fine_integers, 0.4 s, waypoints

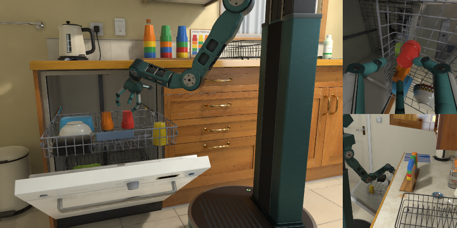R 527 -345 686, 35 -30 -89, 22 95 -23, 69, tips 0 -43 152, 37 22 152, -37 21 152. Base. Camera 440 983 890, -10 -98 -19, -99 11 -1
52730,-34506,68565,2375,27217,-3830,6924,0,-4290,15214,3733,2155,15216,-3703,2138,15224,0,0,0

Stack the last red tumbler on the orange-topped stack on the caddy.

52713,-34641,66163,2400,27230,-3709,6062,0,-3890,15214,3333,1955,15216,-3303,1938,15224,3,0,-5
